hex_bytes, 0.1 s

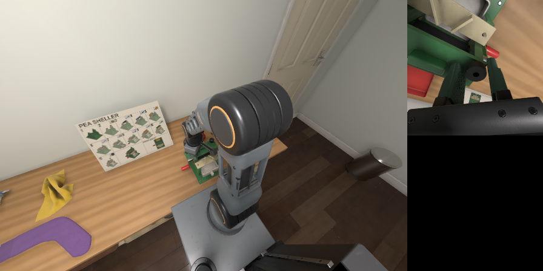R -43 584 360, -1 100 0, -36 0 -93, 35. Base. Camera 756, 0 78 63, 100 0 0

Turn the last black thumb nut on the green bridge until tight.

8008008007FE7FF7EDFFF800800800
